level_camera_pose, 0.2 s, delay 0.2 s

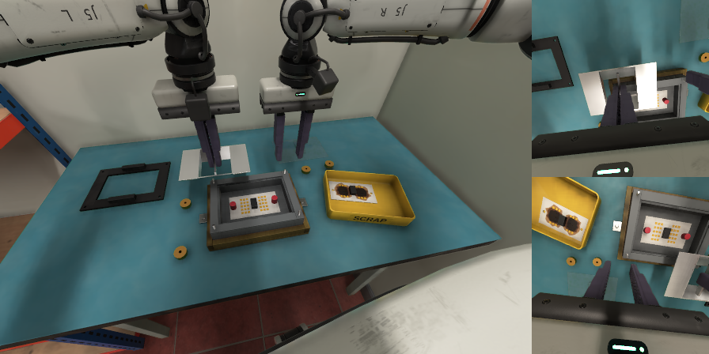R 55 309 366, -1 100 0, -98 -1 -18, 40. L -112 296 329, 0 100 0, 98 0 18, 3. Base. Camera 406, 0 73 68, 100 0 0
R514577342499600500402499482040 L472574332500600500598500518003 B500500500

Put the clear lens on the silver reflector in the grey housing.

R523579364500600500402500481040 L490577319500600500598500518000
